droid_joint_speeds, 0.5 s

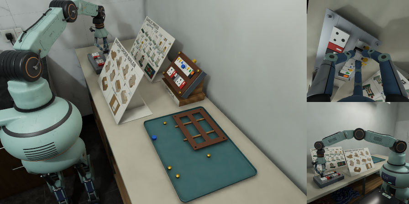R joints 32 65 44 2 65 49, 582 -378 89, 1 -2 -100, 14 -99 3, 21, tips 0 -17 145, 16 11 146, -16 10 146. Torso joints 317. Base. Camera -894 -252 792, 73 -24 -64, -32 -95 0

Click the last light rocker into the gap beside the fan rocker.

[0.00, 0.03, -0.01, 0.01, -0.01, -0.01, 0.96, 0.000, 0.000, 0.000, 0.000, 0.000, 0.000, 0.000, 0.000, 0.000, 0.000, 0.000, 0.000, 0.000]
